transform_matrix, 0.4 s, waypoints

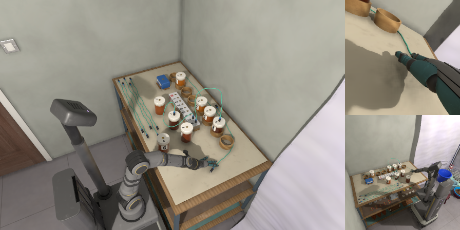R 526 34 -8, 17 21 -96, 92 -38 8, 41, tips 58 74 73, 29 123 78, 4 131 83. Base. Camera 59 -500 1187, 30 61 -73, 90 -43 0
matrix: 0.345 0.923 0.169 0.526 0.903 -0.376 0.206 0.034 0.254 0.082 -0.964 -0.008; gripper: 0.041; thumb: 0.058 0.074 0.073; index: 0.029 0.123 0.078; middle: 0.004 0.131 0.083
base: 0.000 0.000 0.000

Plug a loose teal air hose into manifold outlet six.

matrix: 0.454 0.887 0.081 0.481 0.861 -0.460 0.216 0.053 0.229 -0.028 -0.973 0.000; gripper: 0.040; thumb: 0.059 0.073 0.073; middle: 0.003 0.129 0.085
